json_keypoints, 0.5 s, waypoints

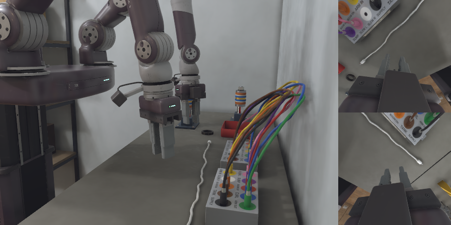R 423 -190 1040, 7 6 -100, 78 -63 2, 27. L 406 195 1024, 6 -4 -100, -74 -67 -2, 27. Base. Camera 612 -810 1257, -27 94 -20, 96 27 0
{"right": {"points": [414.5, -196.9, 1159.1, 404.3, -175.3, 1039.2, 441.0, -204.7, 1040.0]}, "left": {"points": [399.2, 199.2, 1143.8, 388.2, 178.6, 1023.7, 423.4, 210.4, 1024.4]}, "base": [0.0, 0.0, 0.000]}

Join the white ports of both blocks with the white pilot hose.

{"right": {"points": [420.2, -183.4, 1143.8, 389.6, -190.0, 1025.6, 431.5, -211.4, 1025.3]}, "left": {"points": [401.3, 204.5, 1129.5, 367.4, 212.3, 1012.2, 407.8, 237.0, 1011.7]}, "base": [0.0, -0.1, 0.000]}
